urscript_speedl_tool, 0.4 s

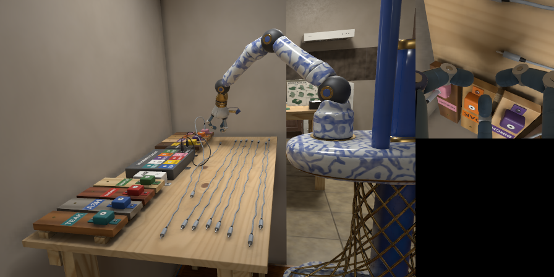R 42 315 1535, -10 92 38, -55 27 -79, 30, tips 0 -23 132, 20 11 132, -20 12 132. Base. Camera 395, -1 23 97, 100 6 0

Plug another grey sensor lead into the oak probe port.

speedl(in_tool([0.049, 0.055, 0.057, 0.33, 0.09, -0.88]), a=5)
rq_move(202)
set_thumb([0.000, 0.000, 0.000])
set_index([0.000, 0.000, 0.000])
set_middle([0.000, 0.000, 0.000])
set_base([0.000, 0.000, 0.000])
